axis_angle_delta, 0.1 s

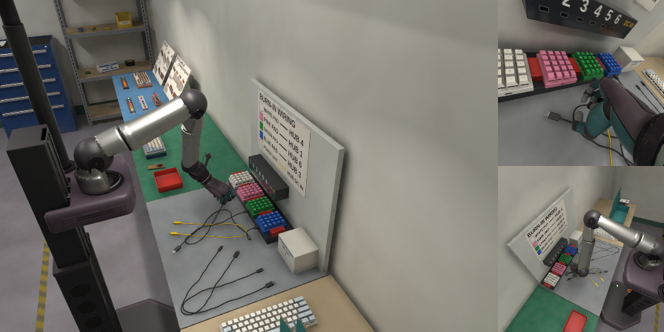R 515 131 858, 16 15 -98, 71 -71 1, 10, tips 17 29 107, 18 66 108, 7 43 74, -10 40 66, -21 39 60. Base. Camera 150 -1076 1838, 31 78 -54, 92 -38 -2

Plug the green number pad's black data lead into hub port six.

position: 0.0 2.6 -2.6; rotation: 0.33 -0.09 0.94 4.6; gripper: 1.1; thumb: 0.0 0.0 0.0; index: -0.1 0.0 0.0; middle: 0.0 0.0 0.0; ring: 0.0 0.0 0.0; little: 0.0 0.0 0.0
